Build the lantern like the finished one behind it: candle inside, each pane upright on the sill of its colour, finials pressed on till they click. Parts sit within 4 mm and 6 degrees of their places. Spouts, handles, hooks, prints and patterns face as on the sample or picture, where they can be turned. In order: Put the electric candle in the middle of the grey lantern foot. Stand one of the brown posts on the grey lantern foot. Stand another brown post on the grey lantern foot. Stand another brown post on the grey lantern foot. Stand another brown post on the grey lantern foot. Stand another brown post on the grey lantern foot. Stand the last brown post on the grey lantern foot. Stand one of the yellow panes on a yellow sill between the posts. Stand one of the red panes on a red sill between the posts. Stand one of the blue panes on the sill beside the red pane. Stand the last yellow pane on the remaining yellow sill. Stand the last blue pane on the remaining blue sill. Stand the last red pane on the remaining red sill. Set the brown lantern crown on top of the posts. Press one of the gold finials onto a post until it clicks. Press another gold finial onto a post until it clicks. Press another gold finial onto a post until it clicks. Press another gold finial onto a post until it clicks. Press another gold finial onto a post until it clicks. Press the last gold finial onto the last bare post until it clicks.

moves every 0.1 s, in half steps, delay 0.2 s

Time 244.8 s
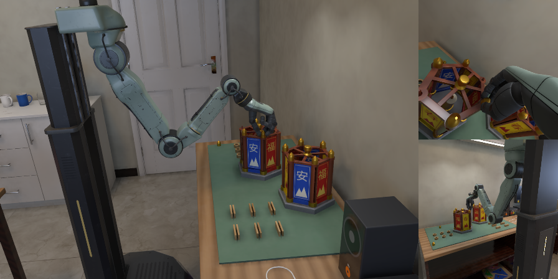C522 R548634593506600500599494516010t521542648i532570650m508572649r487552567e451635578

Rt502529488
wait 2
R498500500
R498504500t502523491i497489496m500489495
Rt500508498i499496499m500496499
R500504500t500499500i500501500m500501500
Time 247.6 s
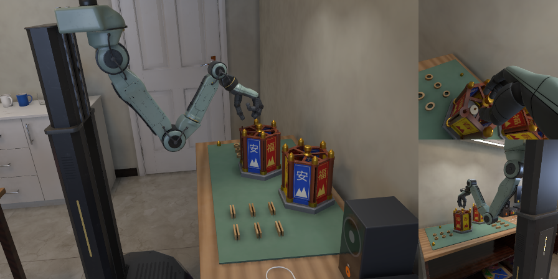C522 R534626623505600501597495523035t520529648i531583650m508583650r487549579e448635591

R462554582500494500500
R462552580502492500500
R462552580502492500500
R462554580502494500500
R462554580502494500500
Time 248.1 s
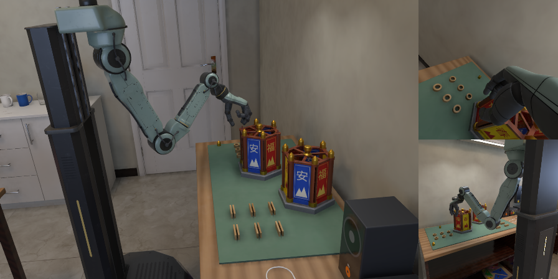C522 R524641645505600501595495529035t520529648i531583650m508583650r487549579e436638594

R462554580502494500500
R462552580502494500500
R462552582500494500500
R462552582500494498500
R462552582502494498500
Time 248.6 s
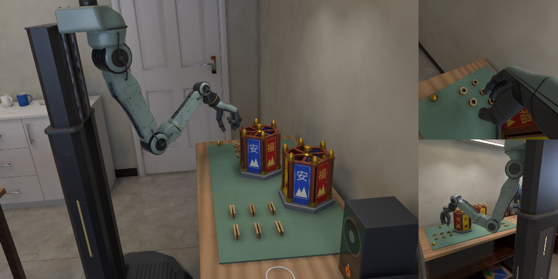C522 R513656668504600501594495535035t520529648i531583650m508583650r487549579e430639598

R464552578502494500500
R468544568502494500500
R473538559502494500500
R480526541
R489514523502498500500
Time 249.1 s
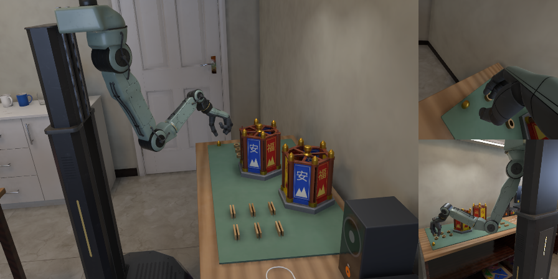C522 R503670688505600501592495540035t520529648i531583650m508583650r487549579e427638604

R493506512
hold
hold
hold
hold
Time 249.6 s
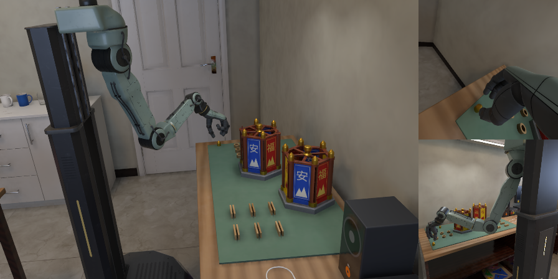C522 R501673693505600502591495541035t520529648i531583650m508583650r487549579e427638605

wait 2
R502508498
R504518498
R504534500
R502544500i500499500m501499500
R502540500t500504500i500496500m501495500
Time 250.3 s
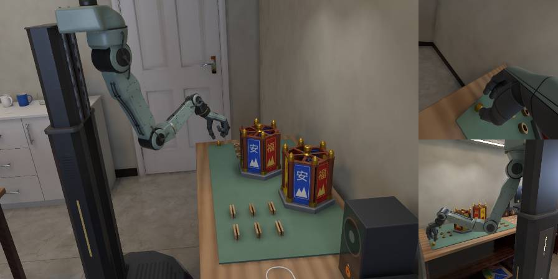C522 R501677693504600502591495541035t520529648i531583650m508583650r487549579e427638605

R500530500t500507500i500492500m500492500
R500518500t500510500i500490500m500490500
R500510500t500510500i500493500m500495500
Rt500504500i500496500m500495500
Rt500502499m500498499
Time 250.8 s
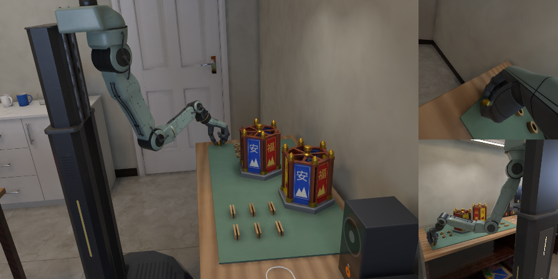C522 R501684693505600502591495541016t520538648i531573650m508574650r487549579e426638604

Rt501513495i498493497m499492496r500500497
Rt503525490i498488495m499487493r500500496
Rt503528489i498487495m499486493
Rt503528489i498487495m499485494r500500497
Rt502527490r500500497
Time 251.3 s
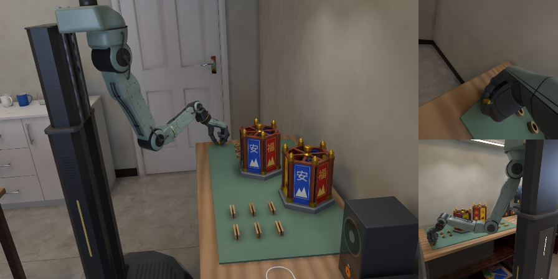C522 R501684693505600502591495541011t520541647i531570649m508572649r487549576e426638604

Rr500500497
R500498500r500501497
R500488500m500485493r500501497
R500476498
R500456496r500501497
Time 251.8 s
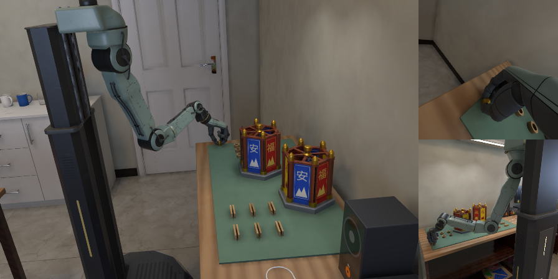C522 R501683693505600502591495541011t520541647i531570649m507572649r487549571e426638604

R502436492
R509416482
R514408469r500502498
R519412451
R523420437
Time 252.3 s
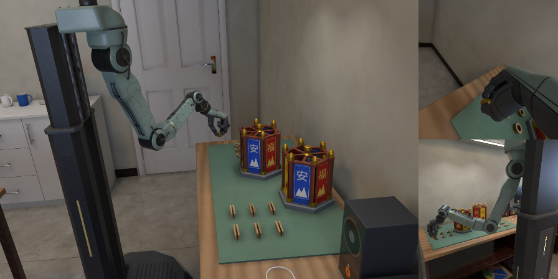C522 R503665689505600503591494541011t520541647i531570649m508572649r487551568e428638604

R530432427
R532440420
R534446416
R534448416
R535450414
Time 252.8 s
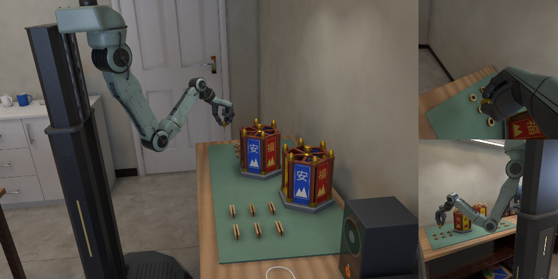C522 R511646669505600503591494541011t520541647i531570649m508572649r487552567e432638600

R535450414
R537452414t501527489i498488496
R537458412
R537466408
R537474408
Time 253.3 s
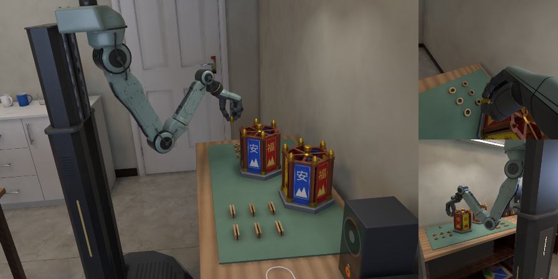C522 R520633645505600503591494541011t520541647i531570649m508572649r487552567e440637594

R534484418
R528492431
R518496453
R512500471
R505500486
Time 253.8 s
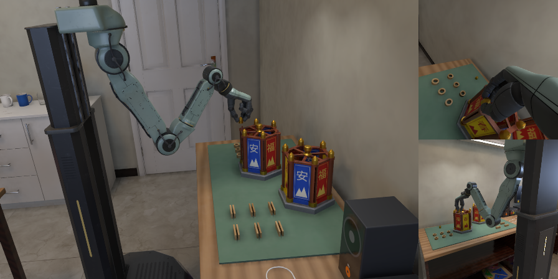C522 R529629625505600503591495541011t520541647i531570649m508572649r487552567e446636587

hold
hold
hold
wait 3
R498508502498500500500
R498518502498500498500
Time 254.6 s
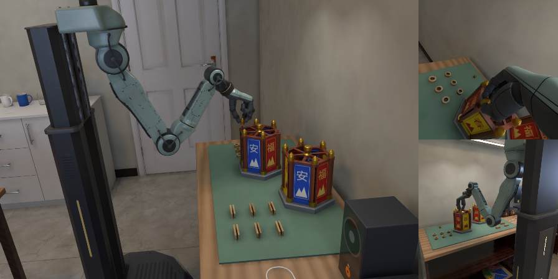C522 R529629623505600502591495541011t520541647i531570649m508572649r487552567e446636587

R498524502
R498526500
R498520500
R500512500
hold
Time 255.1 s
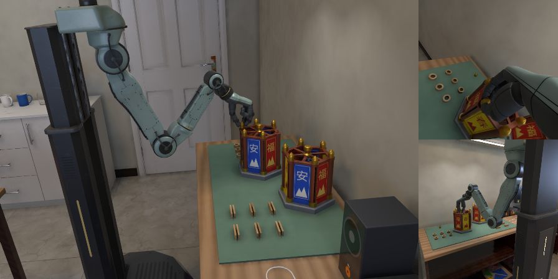C522 R529635624505600502591494541011t520541647i531570649m508572649r487552567e441638586

R500504500t500526489m499484492
hold
hold
R500506498t501530488i497487495m499483492
R498508498t502531487m499482491
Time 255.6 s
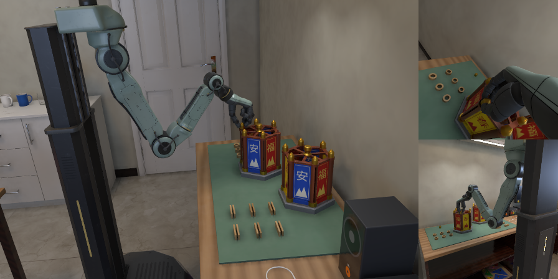C522 R529635624506600502591494541011t520541647i531569649m508572649r487552567e441638586

R498514498
R500520500i497486495
R500524500
R500530500
R500532500t504532487i498485494m499483493
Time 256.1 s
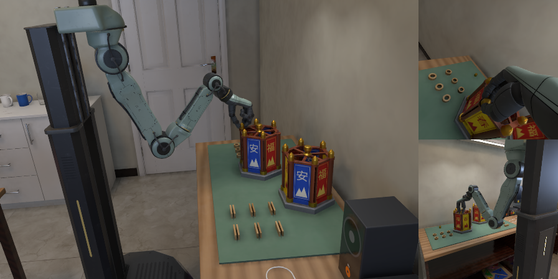C522 R529635624507600502591493541011t519541647i530569649m508572649r487552567e440639585

R500536498
hold
hold
hold
R500522500
R500508500
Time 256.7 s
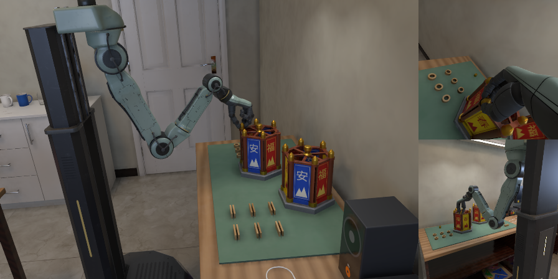C522 R529635624508600502591492541010t520541647i532569649m508572649r487552567e440639585

R502502500
R500498500
R498496500
R500494500
R500494500
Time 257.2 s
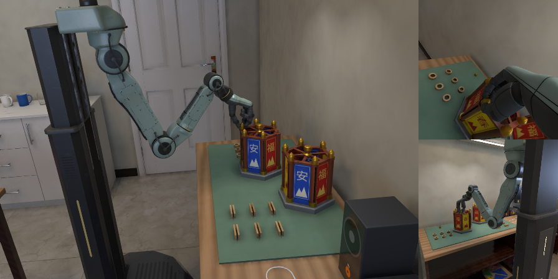C522 R529635624506600501591494541011t520541647i532569649m508573650r487552567e441638586

hold
hold
hold
hold
R500500502t503530487i496486494
R500502500t502523491i497490496m499487494
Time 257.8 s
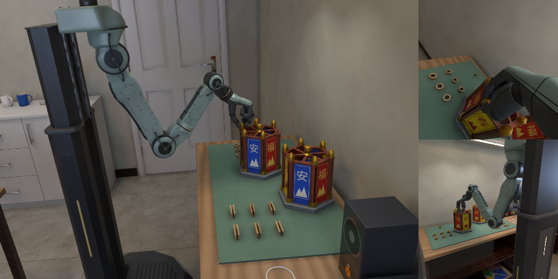C522 R529634624506600501591494541011t520541647i532569649m508573650r487552567e441638586

R498504500t501508498i499496499m500495498
Rt500499500i501500500m500501500
R500502498i501500500
Ri500501500m500501500
Rt500500499m500501500
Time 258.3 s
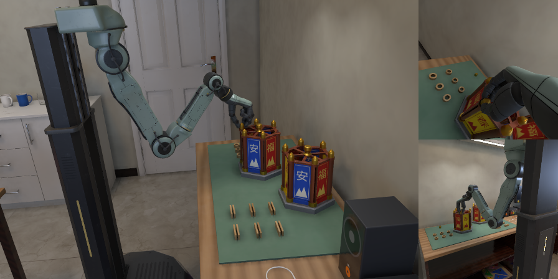C522 R528635624506600502591494541014t520539648i532571650m508574650r487552567e441638586

Rt500498500i500503500m500503500
Rt500493501i500508500m500507500r500498504
Rt499489501i500513500m500509500r500498506
R500496500t499492501i499509500m500506500r500499506
R500484500t500497500i499504500m500502500r500499507
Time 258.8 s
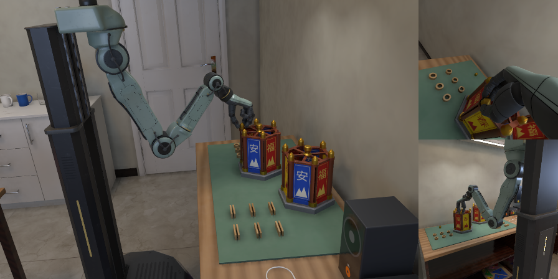C522 R529635623506600502591494541024t520535648i532576650m508579650r487551569e441638585

R500464502r500499506
R500440502r500498505
R506426506498502500500r500499503
R515424515500504500500
R527446527500506502500
